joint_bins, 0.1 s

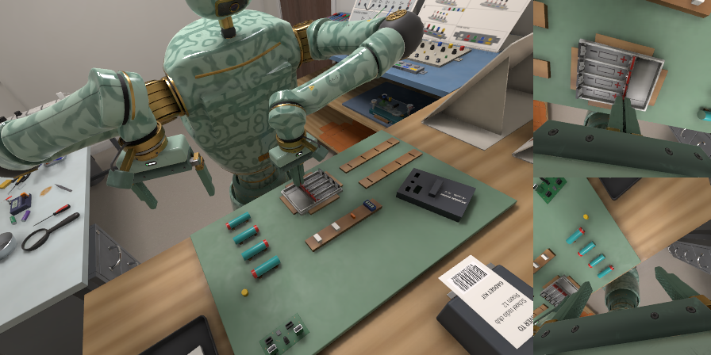R joints 132 65 -94 123 -113 127 -143, 411 -285 199, -1 0 -100, -38 -93 0, 110. L joints 115 10 -102 112 123 -92 127, 395 -14 48, 0 0 -100, -1 -100 0, 2. Torso joints 211. Base. Camera 822 -239 533, -69 23 -68, 48 86 -20

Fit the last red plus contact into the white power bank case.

128 128 128 128 128 128 128 255 128 128 128 128 127 128 128 0 128 128 128 128
